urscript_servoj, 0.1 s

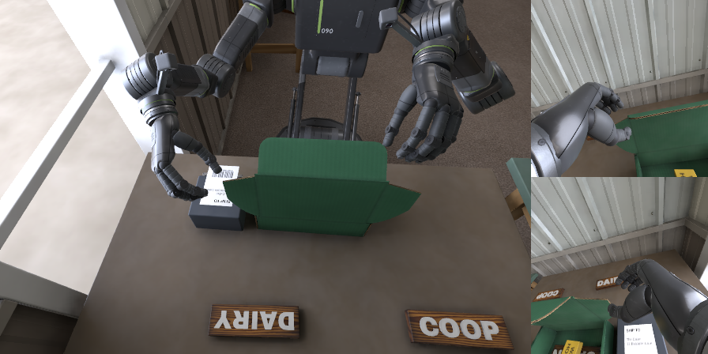R joints 77 22 -8 63 53 -77 35, 735 -235 215, 18 77 -61, 97 -23 1, 40, tips 15 19 124, 21 74 126, 4 74 125, -13 75 121, -27 77 109. L joints 83 24 -43 102 24 -82 68, 659 89 273, 54 -33 -77, -84 -26 -47, 41, tips 15 -19 124, 21 -74 125, 4 -75 125, -13 -75 121, -28 -77 109. Torso joints 178. Base. Camera 1001 -58 649, -55 -14 -83, -17 98 -5
servoj([1.3426, 0.3811, -0.1311, 1.0963, 0.9285, -1.3372, 0.6185]) # right
rq_move(149) # right
set_thumb([0.015, 0.019, 0.124]) # right
set_index([0.021, 0.074, 0.126]) # right
set_middle([0.004, 0.074, 0.125]) # right
set_ring([-0.013, 0.075, 0.121]) # right
set_little([-0.027, 0.077, 0.109]) # right
servoj([1.4453, 0.4234, -0.7512, 1.7761, 0.4157, -1.4361, 1.1851]) # left
rq_move(147) # left
set_thumb([0.015, -0.019, 0.124]) # left
set_index([0.021, -0.074, 0.125]) # left
set_middle([0.004, -0.075, 0.125]) # left
set_ring([-0.013, -0.075, 0.121]) # left
set_little([-0.028, -0.077, 0.109]) # left
set_torso([0.178])
set_base([0.000, 0.000, 0.0000])

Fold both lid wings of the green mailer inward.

servoj([1.3415, 0.3808, -0.1313, 1.0958, 0.9284, -1.3363, 0.6180]) # right
rq_move(150) # right
set_thumb([0.015, 0.020, 0.125]) # right
servoj([1.3980, 0.4724, -0.6665, 1.7226, 0.5461, -1.3788, 1.2145]) # left
rq_move(146) # left
set_middle([0.004, -0.076, 0.125]) # left
set_little([-0.028, -0.076, 0.109]) # left
set_base([0.000, 0.000, 0.0001])
